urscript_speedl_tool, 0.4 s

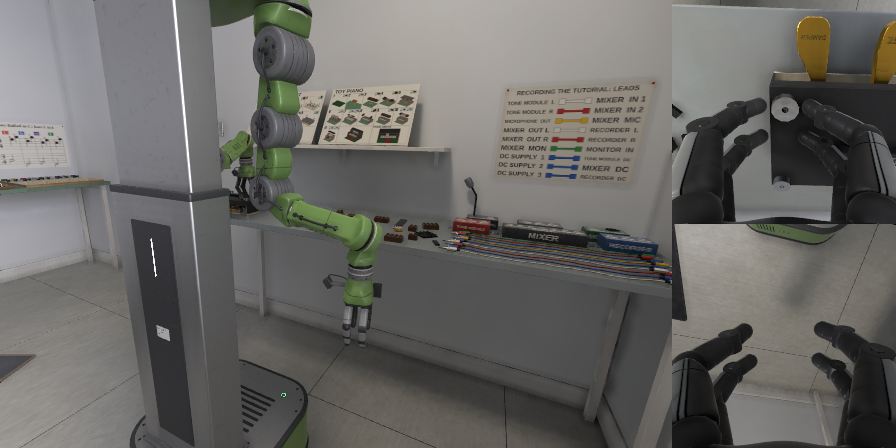R 64 447 685, 0 100 0, 23 0 97, 60, tips 18 -38 147, 18 38 147, -18 38 147, -18 -38 147. L -404 240 1452, 3 100 6, -90 0 44, 34, tips 18 25 146, 18 -25 147, -18 -25 146, -18 24 146. Base. Camera 1107, 1 24 97, 100 -2 0

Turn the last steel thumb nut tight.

speedl(in_tool([0.000, 0.000, 0.000, 0.00, 0.00, 0.00]), a=5) # right
rq_move(134) # right
set_thumb([0.000, 0.000, 0.000]) # right
set_index([0.000, 0.000, 0.000]) # right
set_middle([0.000, 0.000, 0.000]) # right
set_ring([0.000, 0.000, 0.000]) # right
speedl(in_tool([0.011, 0.029, -0.001, -0.12, 0.00, -1.91]), a=5) # left
rq_move(186) # left
set_thumb([0.000, 0.000, 0.000]) # left
set_index([0.000, 0.000, 0.000]) # left
set_middle([0.000, 0.000, 0.000]) # left
set_ring([0.000, 0.000, 0.000]) # left
set_base([0.000, 0.000, 0.000])
